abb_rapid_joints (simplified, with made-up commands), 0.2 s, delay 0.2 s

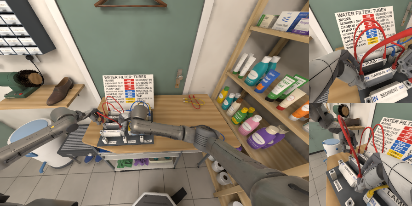R joints 51 8 -69 95 34 -57 64, 508 253 947, -28 35 -89, 81 59 -2, 1, tips 18 38 122, 19 62 123, 7 48 68, -11 46 60. L joints 3 69 -23 116 56 -40 53, 555 398 948, 1 -46 -89, -99 -11 4, 1, tips 18 -38 122, 19 -62 123, 7 -49 68, -11 -47 60. Torso joints 832. Base. Head 3 43. Camera 138 9 1536, 73 4 -69, 6 -100 0
T_ROB_R: MoveAbsJ [50.8,8.4,-69.3,95.4,34.0,-57.2,64.5], v10, fine, tool0;
T_ROB_R: g_MoveTo 0.8;
T_ROB_R: Set_thumb [17.7,38.3,121.8];
T_ROB_R: Set_index [19.2,62.1,123.3];
T_ROB_R: Set_middle [7.2,48.4,67.9];
T_ROB_R: Set_ring [-10.7,46.3,60.1];
T_ROB_L: MoveAbsJ [3.4,69.5,-22.7,115.8,55.7,-40.4,52.9], v10, fine, tool0;
T_ROB_L: g_MoveTo 1.3;
T_ROB_L: Set_thumb [17.6,-37.9,122.0];
T_ROB_L: Set_index [19.5,-61.7,123.4];
T_ROB_L: Set_middle [7.0,-49.0,68.0];
T_ROB_L: Set_ring [-10.9,-46.8,60.4];
Set_torso [832.0];
Set_base [0.0,0.0,0.0];
Set_head [3.5,43.2];

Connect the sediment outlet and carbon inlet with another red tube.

T_ROB_R: MoveAbsJ [50.5,8.3,-69.5,95.2,33.8,-56.9,64.4], v10, fine, tool0;
T_ROB_R: g_MoveTo 0.0;
T_ROB_R: Set_thumb [20.7,64.2,108.8];
T_ROB_R: Set_index [24.5,38.0,107.6];
T_ROB_R: Set_middle [7.2,48.2,68.1];
T_ROB_R: Set_ring [-10.7,46.1,60.3];
T_ROB_L: MoveAbsJ [3.5,69.2,-22.9,115.4,55.7,-40.3,52.7], v10, fine, tool0;
T_ROB_L: g_MoveTo 0.0;
T_ROB_L: Set_thumb [20.6,-64.8,108.1];
T_ROB_L: Set_index [23.9,-37.5,108.3];
T_ROB_L: Set_middle [7.0,-49.1,68.0];
T_ROB_L: Set_ring [-10.9,-46.9,60.4];
